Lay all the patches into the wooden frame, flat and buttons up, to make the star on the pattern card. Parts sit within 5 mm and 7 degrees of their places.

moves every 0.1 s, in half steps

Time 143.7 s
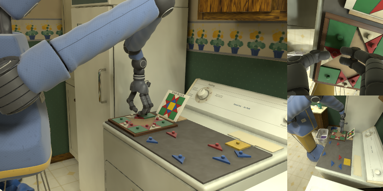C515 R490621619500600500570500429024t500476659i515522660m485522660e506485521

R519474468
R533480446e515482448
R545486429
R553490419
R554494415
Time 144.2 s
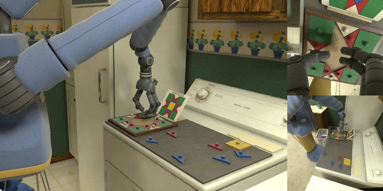C515 R500617605500600500570500429024t500476659i515522660m485522660e510480506

R554496415498500499500
R555498417e519492426
R554498417e517494425
R554498415e516496423
R554498415e514498420
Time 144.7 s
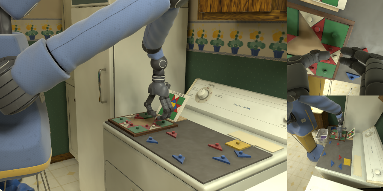C515 R515617582500600500571500429024t500476659i515522660m485522660e515478484

R555498417
R549506424
R544516433498502499500
R531518451
R519516468
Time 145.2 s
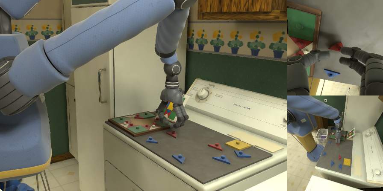C515 R528620563500600500570500428024t500476659i515523660m485522660e518479467

R507508485
hold
R497496501
hold
R497500501t500505500i500496500m500495500
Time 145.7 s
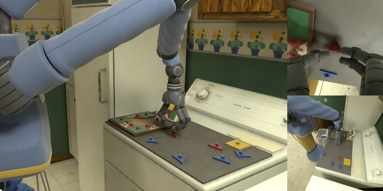C515 R529621561500600499570499428024t500476659i515523660m485522660e519480465

R497514501i500495500
R497528503t500505500i500495500m500495500e509518511
R499530504t500503500i500495500m500494500e511518512
R499524504t500503500i500495500m500495500
R497512501t500503500i500495500m500494500
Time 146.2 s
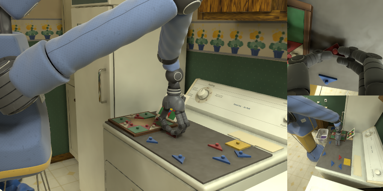C515 R529627561500600499570499428010t500482659i515515660m485514661e520483468

Rt500504500i500495500m500494500
Rt500499500i500500499m500494500
Rt500500499i500499499m500499499
Rt500502498i500498498m500500498
hold
